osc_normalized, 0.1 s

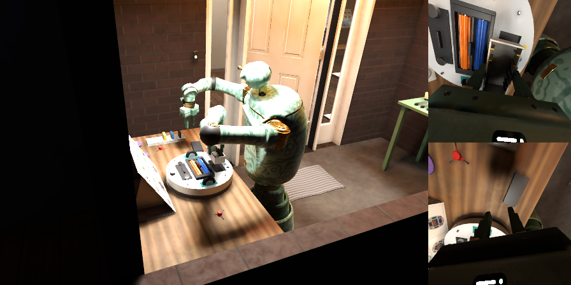R 445 -252 182, 0 0 -100, -76 -65 -1, 36. L 327 35 168, 0 1 -100, -97 -26 -1, 57. Base. Camera 537 1465 1022, -12 -87 -49, -99 12 3

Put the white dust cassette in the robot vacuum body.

[0.000, 0.000, 0.000, 0.000, 0.000, 0.000, 0.35, -0.009, -0.013, -0.077, 0.002, 0.000, -0.005, 0.14, 0.000, 0.000, 0.000]
